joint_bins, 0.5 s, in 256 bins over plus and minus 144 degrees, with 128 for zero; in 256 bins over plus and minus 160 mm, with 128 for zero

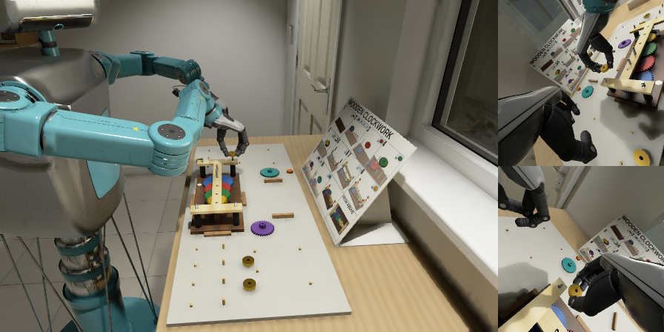R joints 79 -2 -80 89 36 -89 72, 487 111 121, 0 0 -100, 98 22 0, 19, tips 15 29 124, 24 63 125, 7 61 125. L joints 69 77 -67 130 65 -58 32, 435 273 135, 0 0 -100, -91 41 0, 22, tips 16 -21 107, 17 -73 108, 6 -43 74. Torso joints 321. Base. Camera 480 -863 564, 5 89 -45, 100 -6 -1

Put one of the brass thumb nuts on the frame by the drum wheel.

131 124 124 123 130 130 132 11 128 124 129 128 129 129 128 130 129 128 128 128 128 128 128 128 58 128 128 128 128 128 128 128 128 128 128 128 128 128
